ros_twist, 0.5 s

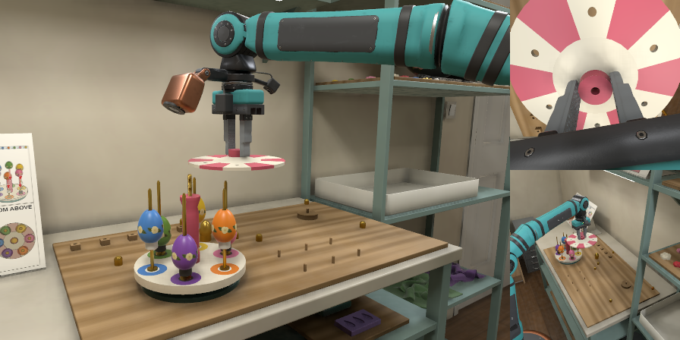R 501 448 238, 1 -1 -100, -86 -51 0, 35. Base. Camera -261 583 318, 96 -22 -16, -22 -98 1

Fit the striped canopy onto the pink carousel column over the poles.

twist: {linear: {x: -0.149, y: 0.156, z: 0.019}, angular: {x: 0.00, y: 0.00, z: 0.00}}
gripper: {position: 0.020}
cmd_vel: {linear: {x: 0.000, y: 0.000}, angular: {z: 0.000}}
